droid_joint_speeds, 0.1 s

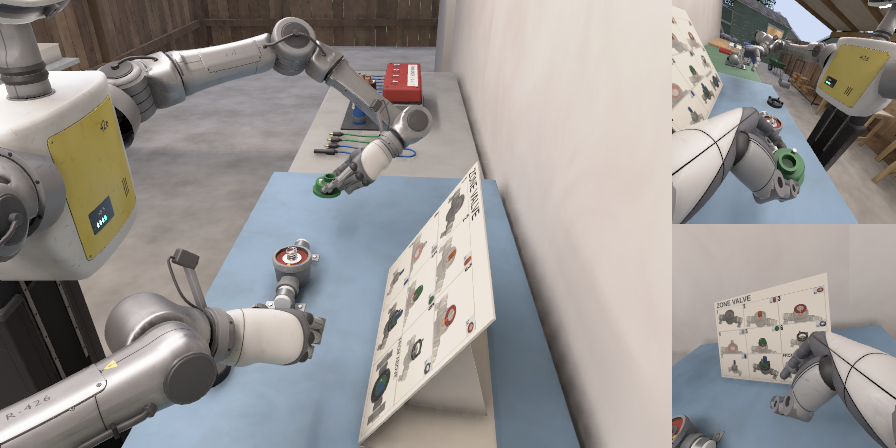R joints 3 85 -9 130 -108 30 -105, 474 -230 151, 13 75 -65, 99 -17 0, 16, tips 15 28 134, 17 74 135, 7 47 80, -11 44 71. L joints 89 54 -122 69 -14 99 107, 505 247 135, -81 14 -58, 16 99 1, 31, tips 13 -17 134, 17 -81 136, 7 -49 68, -12 -47 60. Torso joints 682. Base. Camera 551 -757 637, -3 85 -52, 100 2 -2

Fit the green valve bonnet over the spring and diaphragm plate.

[0.00, 0.00, 0.00, 0.00, 0.00, 0.00, 0.00, 0.84, 0.000, 0.000, 0.000, 0.000, 0.000, 0.000, 0.000, 0.000, 0.000, 0.000, 0.000, 0.000, 0.28, -0.49, 0.10, 0.24, -0.72, 0.43, -0.48, 0.85, 0.000, 0.000, 0.000, 0.000, 0.000, 0.000, 0.000, 0.000, 0.000, 0.000, 0.000, 0.000, 0.000, 0.000, 0.000, 0.00]
